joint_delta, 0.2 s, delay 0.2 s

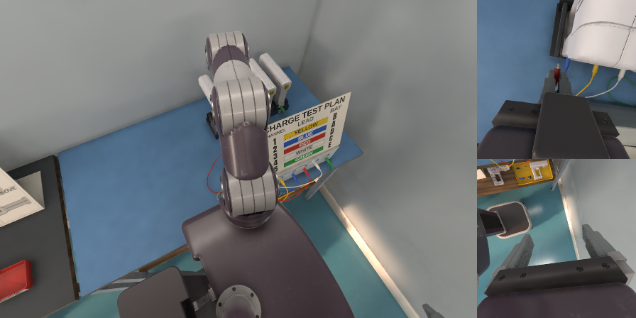R joints 15 -17 5 145 37 37 51, 302 -167 452, 32 29 -90, 95 -11 31, 94. L joints 73 44 42 89 25 -15 -8, 156 582 116, 0 34 -94, 100 0 -1, 10. Torso joints 856. Base. Head 63 63. Camera -32 57 932, 21 40 -89, 89 -45 0

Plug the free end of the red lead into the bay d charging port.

R499498499502499500501500 L502500501499498501501490 B612499499
